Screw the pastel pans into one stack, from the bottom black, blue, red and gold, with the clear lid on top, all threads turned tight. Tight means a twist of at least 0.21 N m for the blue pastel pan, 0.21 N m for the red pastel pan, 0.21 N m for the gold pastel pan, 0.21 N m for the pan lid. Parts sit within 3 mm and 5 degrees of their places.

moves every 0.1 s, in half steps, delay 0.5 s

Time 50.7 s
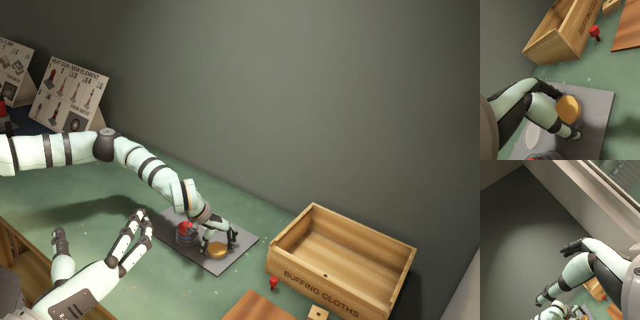C528 R466569336483485597596475513080t513490603i518589604m503590605e420642259 L503664437500600500408500461072t513504604i517421607m504418605e421611472

Lt500498500i501500498m500502500
Lt500492500i501504498m500508500
Lt500489500i500492498m500512500
Lt500489500i500490499m500512500
Lt500497500i500494499m500505500
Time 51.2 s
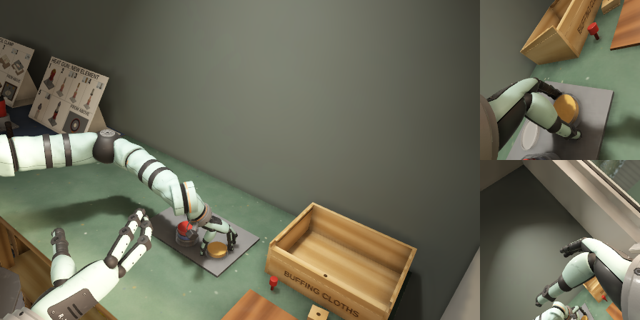C528 R466569336483485597596475513080t513490603i518589604m503590605e420642259 L503666437500600500408500461072t513503605i517421607m504418605e421612472

Lt500489500i500513501m500503500
Lt501476498i499523501m500507499
Lt502466494i499526499m500511498
L496494500500498500500m500514498
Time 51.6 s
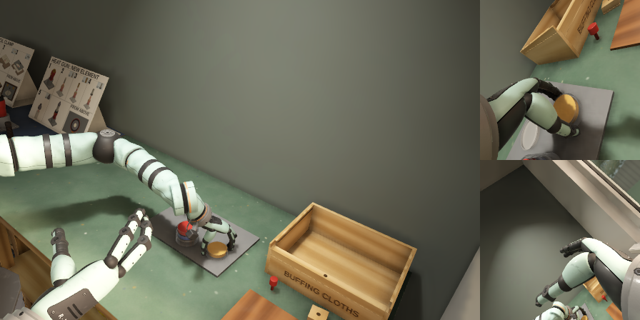C528 R466569336483485597596475513080t513490603i518589604m503590605e420642259 L503666437500600500408500461062t513497605i518421606m504425605e421612472

L496480500500488500500t501467493i500520498m501516497
L497462501500474500500
L497440501500458500500
L494424504500446500500
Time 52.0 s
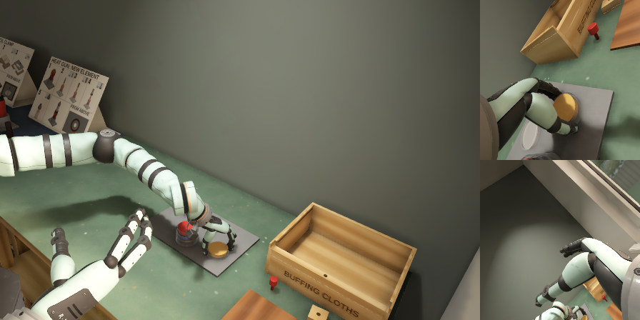C528 R466569335483485597596475513080t513490603i518589604m503590605e420642259 L503666437500600500408500461056t513493605i518424606m503425605e421612472

L476422512500436500500
L454430526500430500500e503440482
L434454539500428500500e492442499
L422478550502428501500
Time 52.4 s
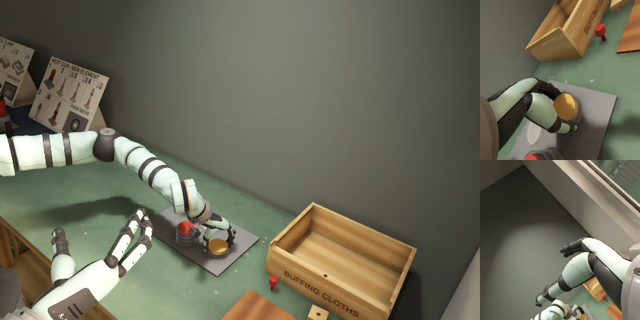C528 R466569336483485597596475513080t513490603i518589604m503590605e420642259 L503662437500600500412500452055t513493605i518426606m504426605e422609470

L427488547502436501500
L439492537501448503500e487456501
L456494526501462503500e489458494
L470496519501474503500e492460486
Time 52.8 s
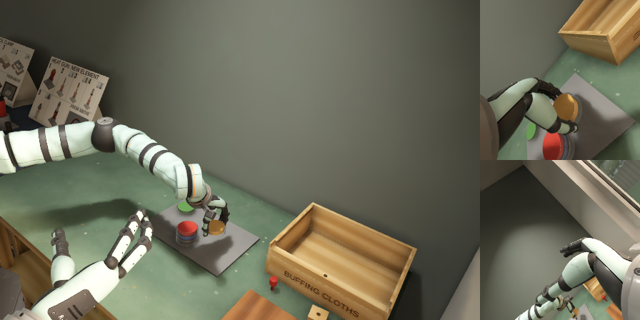C528 R466570335483485597596475513080t513490603i518589604m503590605e420642259 L498647439500600499444499417055t512493605i519426606m504426605e423598465

L482494513499486502500e497470484
L492494505t503467492i498519498
hold
hold
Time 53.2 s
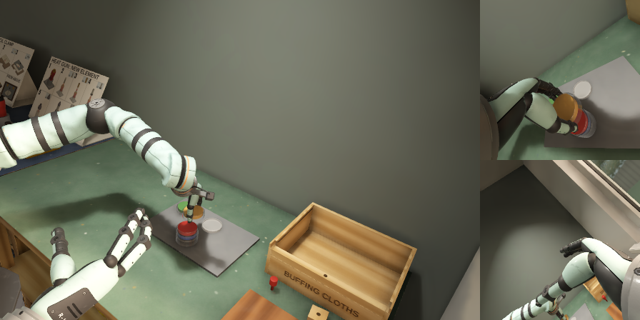C528 R465569336483485597596475513080t513490603i518589604m503590605e420642259 L483644449501600500487500401055t512493605i519426606m504426605e419587468

hold
hold
hold
hold
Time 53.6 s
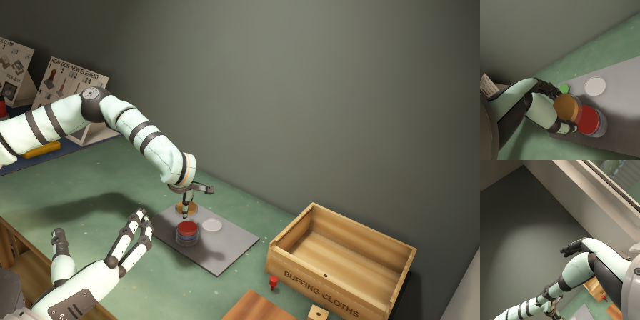C528 R466569335483485597596475513080t513490603i518589604m503590605e420642259 L480643451501600500500500400055t512493605i518426606m504426605e418580466

L500508496
L502518490
L504526489
L505530487
L503526493
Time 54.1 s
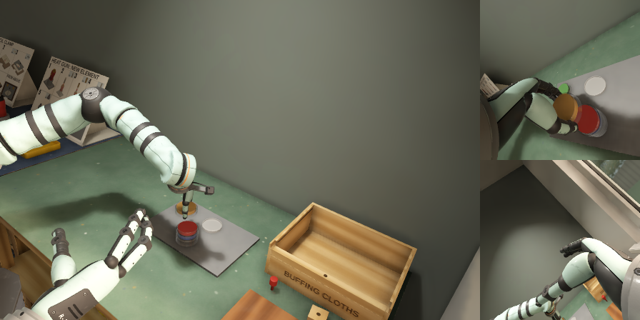C528 R466569335483485597596475513080t513490603i518589604m503590605e420642259 L480644451500600500500500400055t513493605i518426606m504426605e418580466

L498518499
L496510500
L497504501
hold
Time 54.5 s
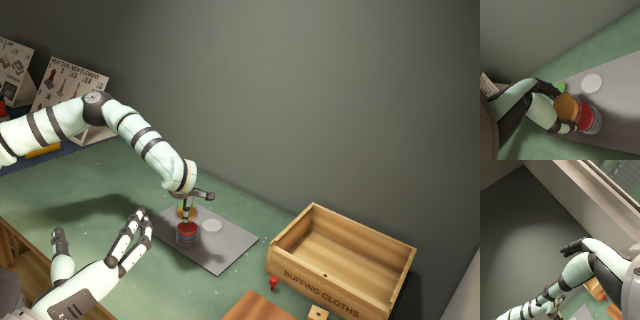C528 R466569335483485597596475513080t513490603i518589604m503590605e420642259 L480648449500600500500500400055t513493605i518426606m504426605e420582464

hold
hold
L497500501
L497504501
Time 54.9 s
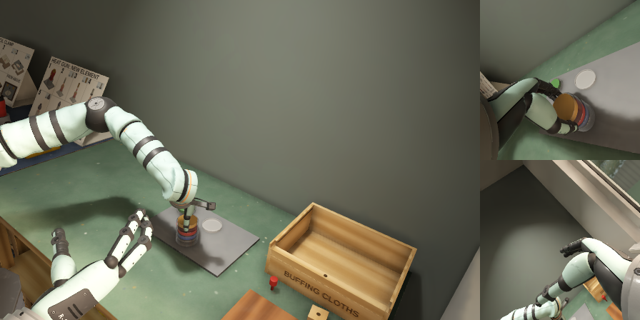C528 R466569336483485597596475513080t513490603i518589604m503590605e420642259 L481653448500600500500500400055t513493605i518426606m504426605e421585463

L497506501
L497506501500506500500
L495506502500530500500
L495508502500560500500e481512544
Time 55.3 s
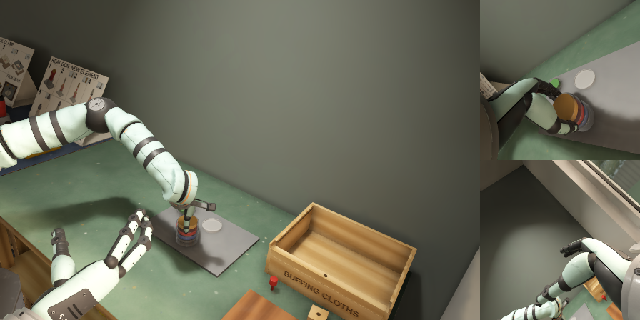C528 R466569335483485597596475513080t513490603i518589604m503590605e420642259 L481653448500600500500500400055t513493605i518426606m504426605e421586463

L497508503500584500500t500467493m501514498
L495508502499598502500
L495508502499604502500
L497508503497606501500
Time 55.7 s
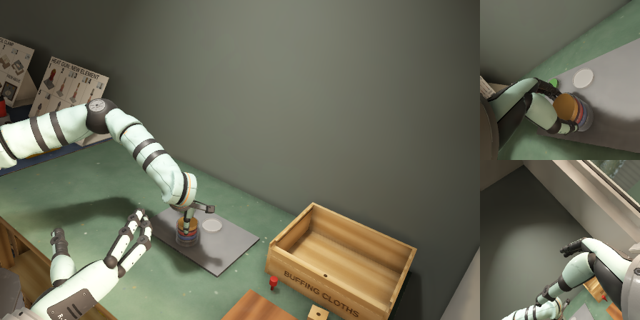C528 R465569335483485597596475513080t513490603i518589604m503590605e420642259 L481655448500600500495500400055t514493605i517426606m503426605e421586464

L494508504497606501500
L494508504498604499500
L496508505498604499500
L496508505499606502500
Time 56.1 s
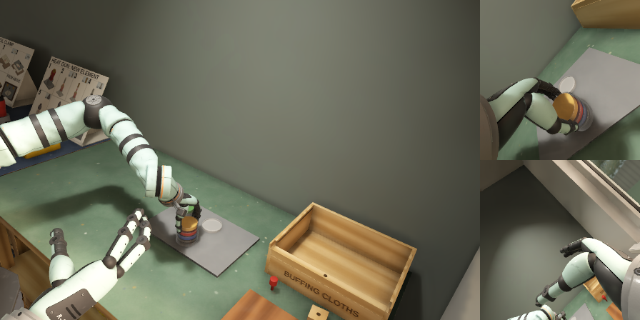C528 R465569335483485597596475513080t513490603i518589604m503590605e420642259 L481655448500600500435500424055t514493605i517425606m503426605e414590477

L496508505499606502500
L498508506497604501500
L500508504497604501500
L500508504497606501500t500467493m501515498
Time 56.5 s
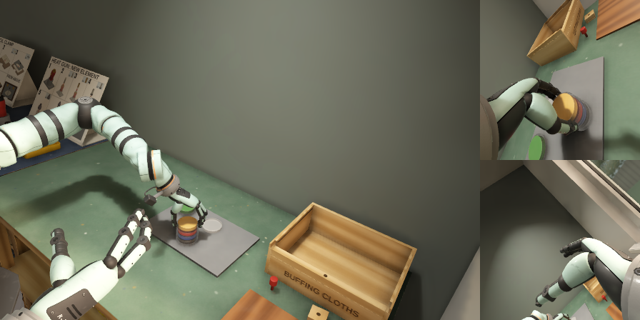C528 R465569335483485597596475513080t513490603i518589604m503590605e420642259 L481655448499600500400499493055t513493605i517425606m503426605e401597492

L499508502497606501500
L499508502500604500500
L502506501500592500500
L500506500502574501500e562524425
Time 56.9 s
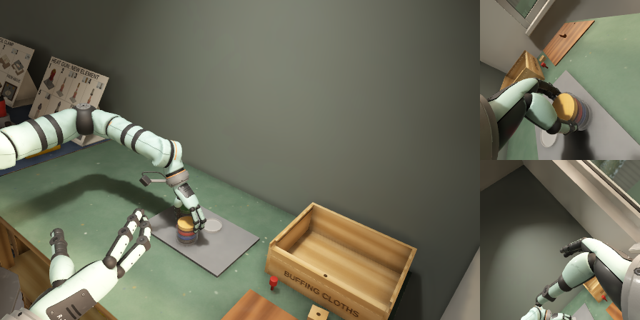C528 R465569335483485597596475513080t513490603i518589604m503590605e420642259 L481655449499600501425499566055t513493604i517425606m504426605e398604495

L499508502502544501500
L497508501
hold
hold
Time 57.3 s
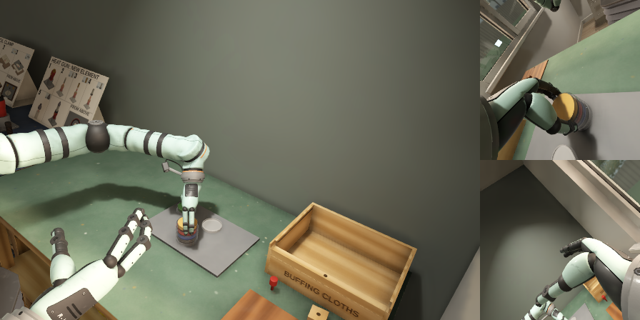C528 R465569336483485597596475513080t513490603i518589604m503590605e420642259 L481655449500600500494500600055t513493604i518425606m504426605e409612486

L497502501t500475496i500515500m501511499
L496500500t500491500i500505500m500504500e504510495
L496498500t500501500i500499500m500499500e504512495
Lt500501500m500499500e504508495
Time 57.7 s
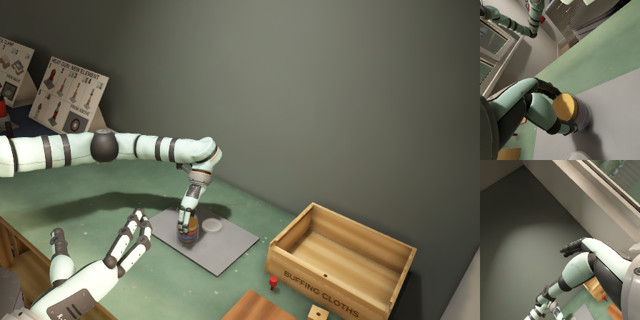C528 R465569335483485597596475513080t513490603i518589604m503590605e420642259 L481655449500600500521500598055t512493604i518426606m504426605e417615477

L497496501500496500500t500501500i500498500m500498500
L497494501500490500500t500501500i500498500m500498500
L496494500500470500500t500506499i500494500m500495500
L494494500500448500500t500509500i500492500m500492500
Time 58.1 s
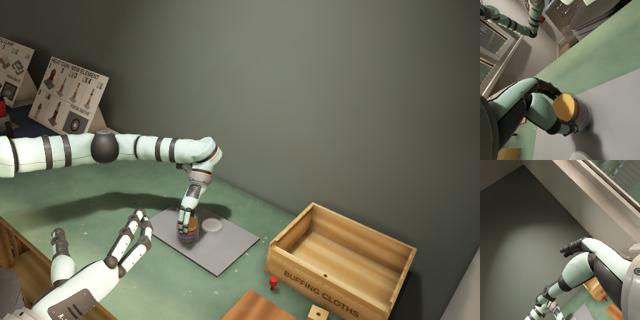C528 R466570335483485597596475513080t513490603i518589604m503590605e420642259 L481655449500600500521500598057t512494605i518425606m504425605e417615477

L496496500501424498500t500507500m500495500
L496498500499406497500t501503500i500499500m500499500
L496496500498400499500t501499500i500503500
L497496501498400499500i500503500
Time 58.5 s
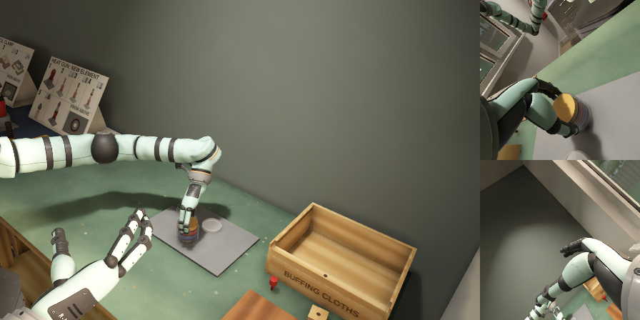C528 R466569336483485597596475513080t513490603i518589604m503590605e420642259 L481654449500600500514500599062t512497604i518422606m504423605e416616478

L498496499499400497500
L496496499499400497500
L496496499499400497500
L499496497499400497500
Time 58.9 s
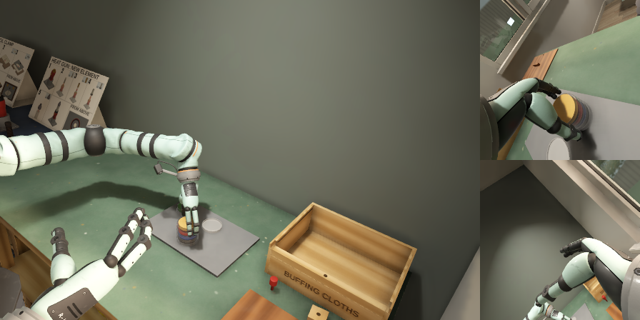C528 R465569336483485597596475513080t513490603i518589604m503590605e420642259 L481654449499600501454498589075t513504604i518416606m504417605e405617490

L499496497501400498500
L500496500501398498500
L500496500501398498500
L498498499502400501500
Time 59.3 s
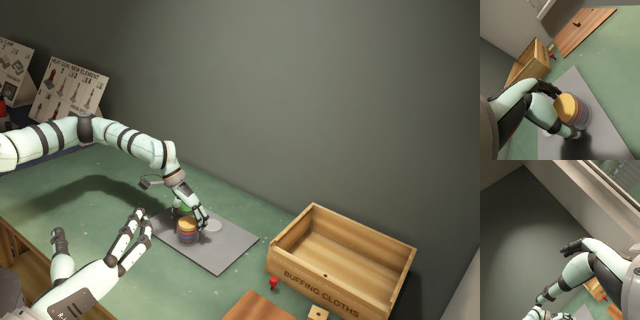C528 R465569336483485597596475513080t513490603i518589604m503590605e420642259 L481654449499600500405499532073t513503604i518418606m504418605e397610496

L498498499502400501500e564456426
L498496499504402501500
L498494499504416501500
L498494499502436501500
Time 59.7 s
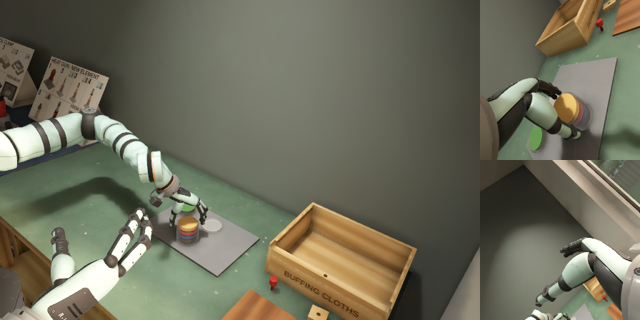C528 R466569336483485597596475513080t513490603i518589604m503590605e420642259 L481654449500600498410499457073t513503604i518418606m504418605e403605492

L496496500502464501500
hold
hold
L497498501500500500500
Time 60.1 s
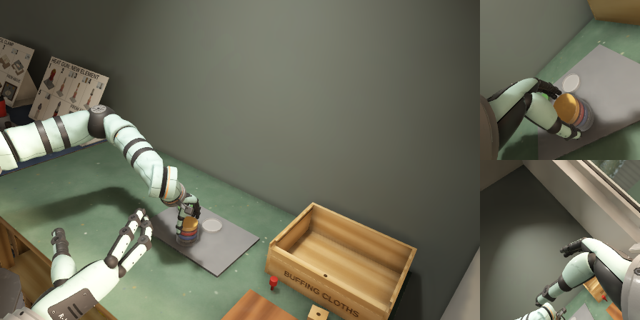C528 R466569335483485597596475513080t513490603i518589604m503590605e421642259 L481654449500600499463499407073t513503604i518418606m504418605e415597478

Lt500496500i500502500m500503500
Lt500491500i500507500m500509500
L497496501t500488500i500511500m500512500
Lt499488500i500510500m500512500
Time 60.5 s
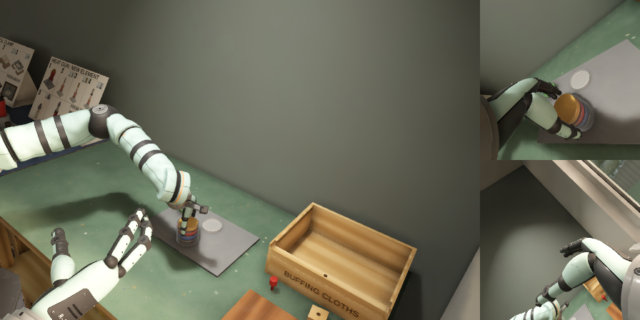C528 R466569336483485597596475513080t513490603i518589604m503590605e421642259 L481654448500600500485500401073t513503604i518418606m504418605e420593470

Lt500499500i500499500m500501500
Lt500486499i499506500m500502499
Lt501472496i499515499m500506499
Lt502464493i499522498m500511499
L497498501m500512498
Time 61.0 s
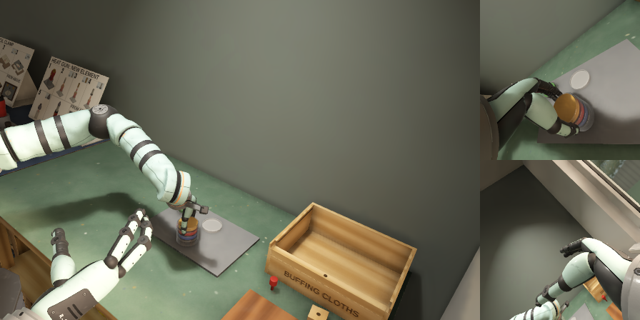C528 R466569335483485597596475513080t513490603i518589604m503590605e420642259 L481654448500600500485500401058t513496604i518424606m504426605e420593470

L497500501t503465492i499524497m501514498
L497504501500504500500
L497508501500530500500
L497510501500558500500
L497510501497578501500
L497510501497592501500
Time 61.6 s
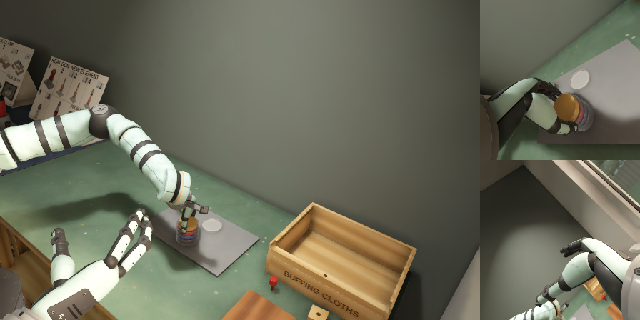C528 R466569335483485597596475513080t513490603i518589604m503590605e420642259 L481654448500600500485500401055t513493605i518425606m503426605e420593470

L497510501499598502500
L497510501499598502500
L497510501497598501500
L497510501498600499500
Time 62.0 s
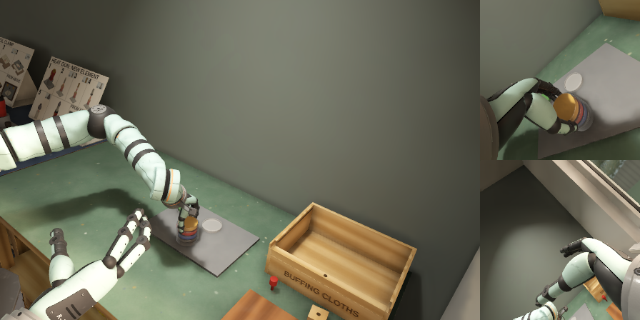C528 R465569335483485597596475513080t513490603i518589604m503590605e420642259 L481655448500600500456500410055t513493605i518425605m503426605e417596475

L497510501498600499500
L497510501499598502500
L497510501499598502500
L497512501499598502500
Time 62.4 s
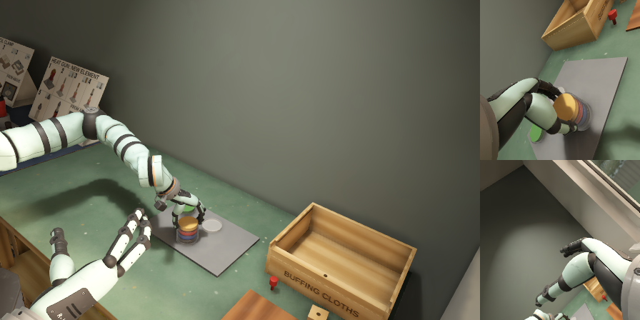C528 R465569336483485597596475513080t513490603i518589604m503590605e421642259 L481655449499600500407499462055t512493604i518425605m503426605e406604489

L497514501499598502500
L497516501499598502500
L498516499499592502500
L496516499499582502500
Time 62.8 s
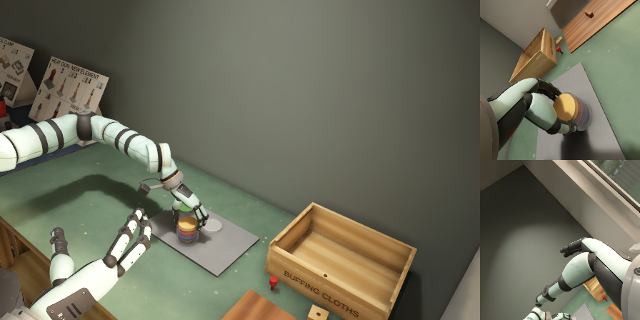C528 R465569336483485597596475513080t513490603i518589604m503590605e421642259 L481655449500600501407499536055t512493604i518426605m503426605e398608496

L496516500499572502500
L497516501501562503500
L497516501502554501500
L497514503502546501500
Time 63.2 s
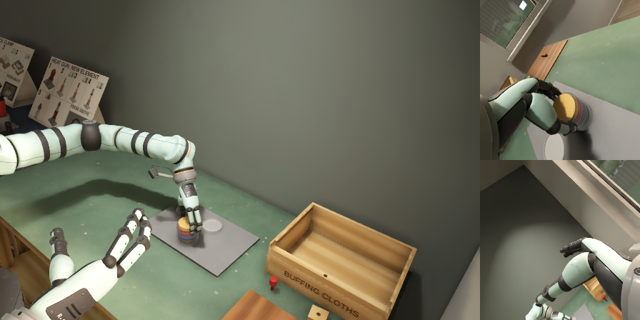C528 R465569335483485597596475513080t513490603i518589604m503590605e421642259 L481655449501600500455500589055t512493604i518426605m503427605e402615493

L497514503504528501500
hold
hold
L497506503t499472495i500517499m501509499
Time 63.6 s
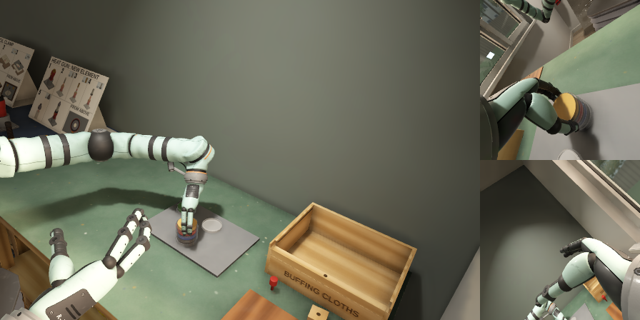C528 R465569335483485597596475513080t513490603i518589604m503590605e421642259 L481655448501600499504501600054t515494604i517426605m503428605e413617482

L497500501t499490500i500506500m500503500
L497498501t500501500i500499500m500499500e504510489
L497498501500500500500t500501500i500499500m500499500e504512489
L496498500500496500500t500501500i500499500m500498500e501508496
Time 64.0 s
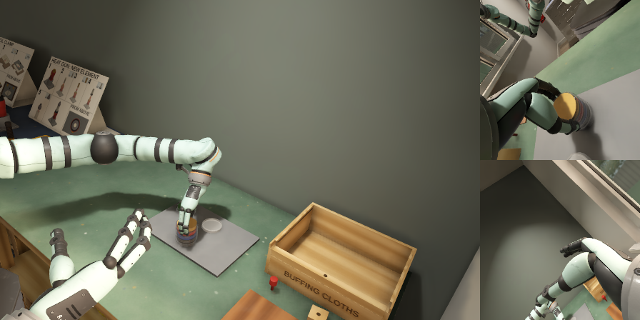C528 R465569335483485597596475513080t513490603i518589604m503590605e421642259 L481655448501600500520500598054t517494605i517426605m503428605e417616477

L496494500500492500500t500502500i500498500m500498500
L497482501500476500500t500506499i500495500m500495500
L499470502500454500500t498510499i500490500m501490500
L506466513500430500500t497509500i500493501m501490501
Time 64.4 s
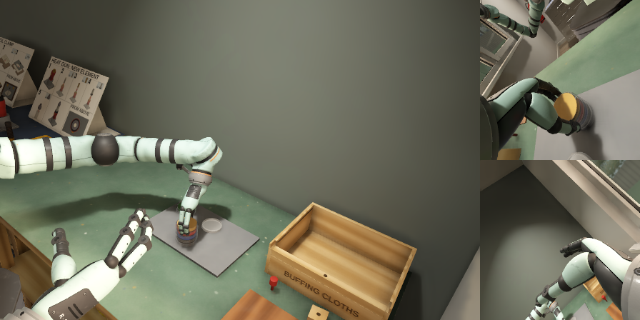C528 R466569336483485597596475513080t513490603i518589604m503590605e420642259 L482655448500600500520500598058t517496605i517424605m503427605e417617477

L519468524500412500500i500496499m501494500
L530480533499406497500t498501500i500501500m500498500
L537492537499404497500
L540498541499404497500
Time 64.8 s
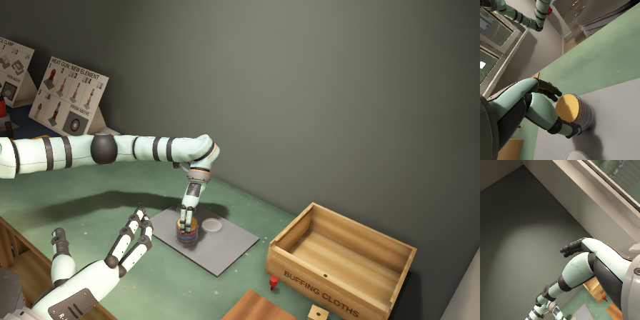C528 R466569336483485597596475513080t513490603i518589604m503590605e420642259 L482652448500600500506500600067t517500604i517420605m503423605e415617479

L540498541501404498500e489474511
L538504540501404498500e499472502
L534512534501406498500
L521522523501418496500
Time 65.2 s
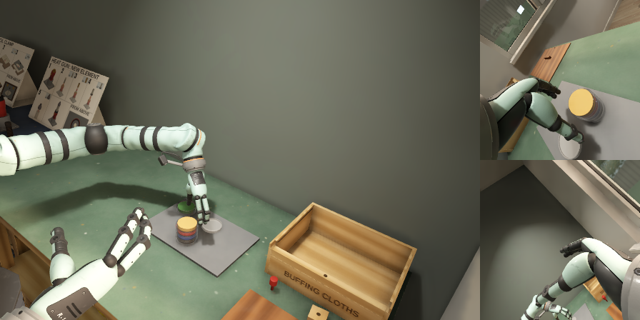C528 R465569336483485597596475513080t513490603i518589604m503590605e420642259 L487647454499600501443499582080t513507604i517415605m503415605e407615488

L509528510501434496500
L500526504501450498500
L497516501501466498500
L497506501501482498500
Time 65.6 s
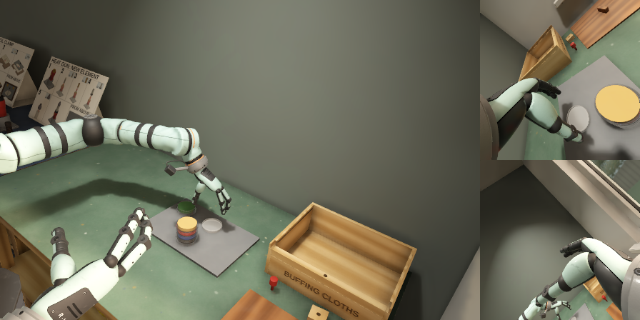C528 R465569336483485597596475513080t513490603i518589604m503590605e420642259 L496649463499600500403499523080t513507604i517415605m503415605e404610491

hold
hold
L498498499
hold
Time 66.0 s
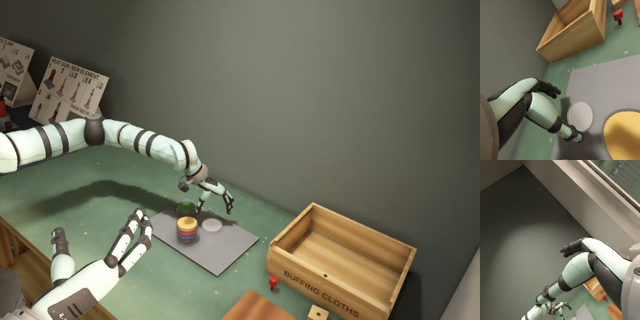C528 R466569336483485597596475513080t513490603i518589604m503590605e420642259 L498655465500600499402500478080t513507604i517415605m503415605e406609490

hold
L496510500t500497500i500503500m500503500
L496522500t500493501i500504501m500502500
L496530500t500497500i500501500m500502500
L496534500m500501500
L498530499
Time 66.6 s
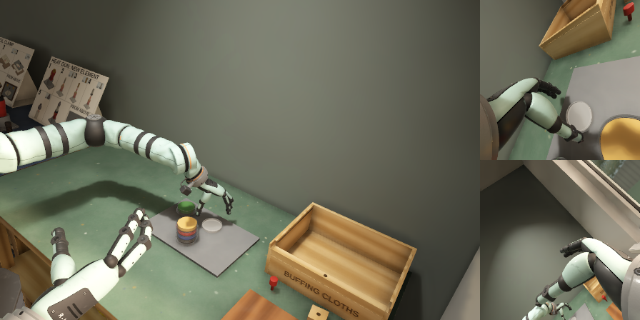C528 R466569336483485597596475513080t513490603i518589604m503590605e420642259 L498655465500600500404500473080t513507604i517415605m503415605e407609489

L498522499
L497514501
L497506501
hold
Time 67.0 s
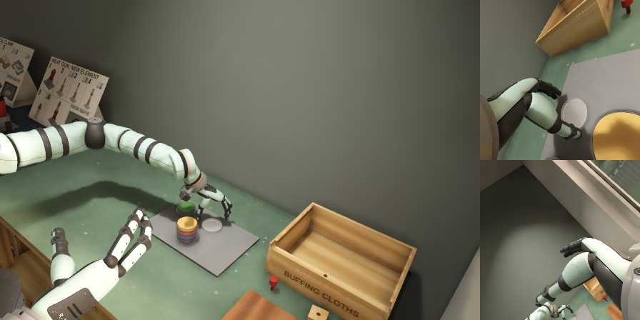C528 R466569336483485597596475513080t513490603i518589604m503590605e420642259 L498661465500600500404500473072t513502604i517418606m503417605e407611489

hold
hold
Lt500493500i500505500m500506500
Lt500487500i500511500m500512500
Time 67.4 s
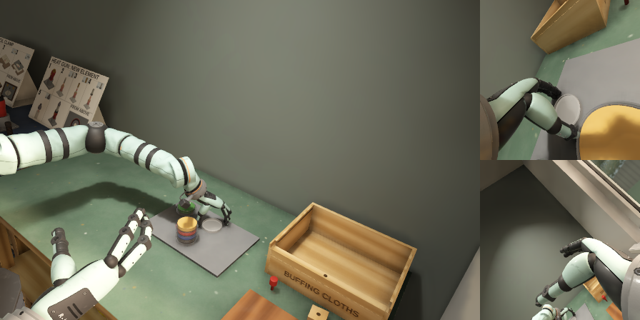C528 R466569336483485597596475513080t513490603i518589604m503590605e420642259 L498666465500600500404500473073t513503604i517417605m503417605e407614489

Lt500487500i500511500m500512500
Lt499489500i500511500m500512500
Lt500492500i500503500m500501500
Lt501478498i500510500m500504499
Lt502465493i500518498m500508498
Lt502464492i499522498m501511498
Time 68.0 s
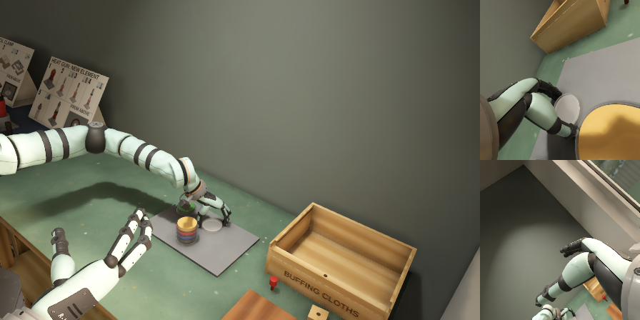C528 R466569336483485597596475513080t513490603i518589604m503590605e420642259 L498666465500600500404500473061t513497604i517423606m503423605e407614489

L497488501500492500500t503464492i499524497m501514498
L497472501500480500500
L498452499500462500500
L496434499500446500500t503464491
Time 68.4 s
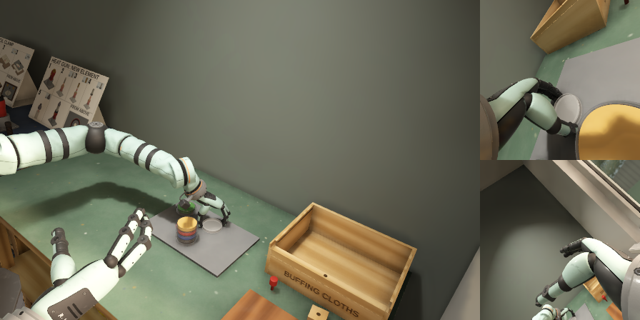C528 R466569336483485597596475513080t513490603i518589604m503590605e420642259 L498666465500600500404500473057t513495604i518426605m503426605e407614489

L491420495500432500500e534446461
L485410490502422501500e538436450
L466422477502418501500e535436447
L441454459500416500500
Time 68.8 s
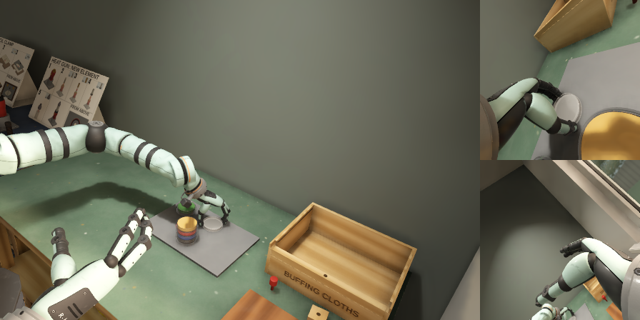C528 R466569336483485597596475513080t513490603i518589604m503590605e420642259 L498664465500600500406500466055t513493605i518426605m503426605e407613488

L433474451500422500500
L440486456501434503500
L451492467500450504500e513440447
L462494475500464504500e507426443
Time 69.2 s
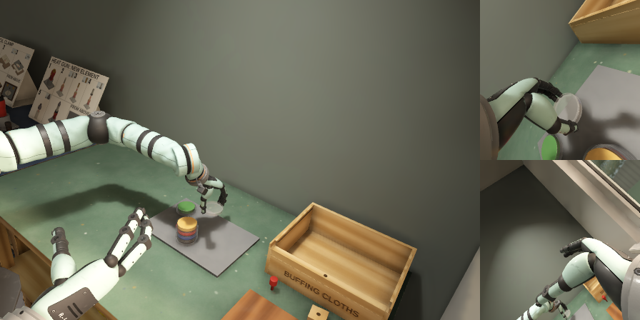C528 R465569336483485597596475513080t513490603i518589604m503590605e420642259 L497647464500600499433500425055t513493605i518426605m503426605e413601481

L475494486499476502500e499440451
L488494498e502472473
Le504496491
hold
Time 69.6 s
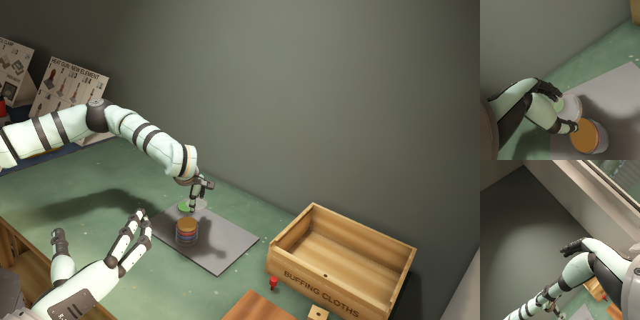C528 R465569335483485597596475513080t513490603i518589604m503590605e420642259 L484641454501600499485500401055t513493605i518426605m503426605e417589472

hold
hold
hold
L500508496
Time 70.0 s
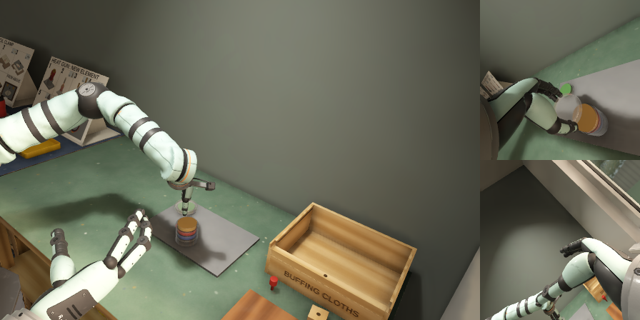C528 R465569335483485597596475513080t513490603i518589604m503590605e420642259 L479640450500600500503500400055t513493605i518426605m503426605e417576464

L504520491
L504526489
L504528491
L500526494
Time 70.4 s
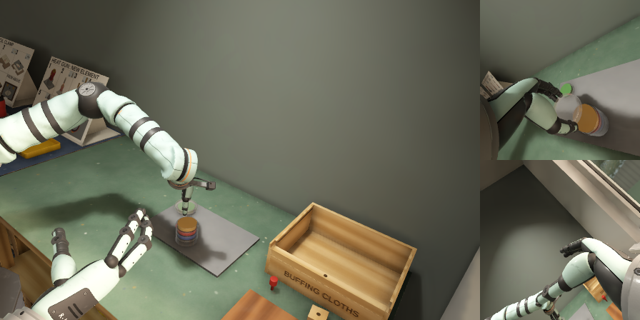C528 R466569336483485597596475513080t513490603i518589604m503590605e420642259 L479641451500600499503499400055t513493605i518426605m503426605e417576464

L499520497
L497510501501500498500
L497504501
hold
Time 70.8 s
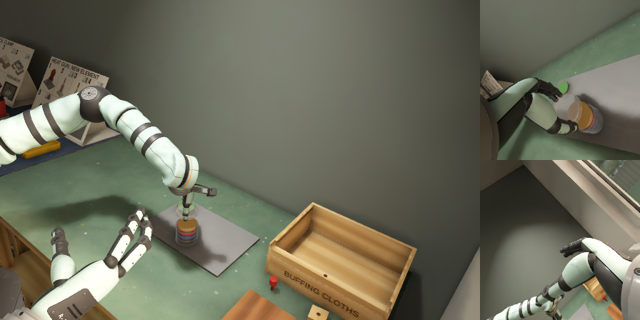C528 R466570336483485597596475513080t513490603i518589604m503590605e420642259 L480645449500600499503499400055t513493605i518426605m503426605e419579462

hold
hold
L497500503
L497504503
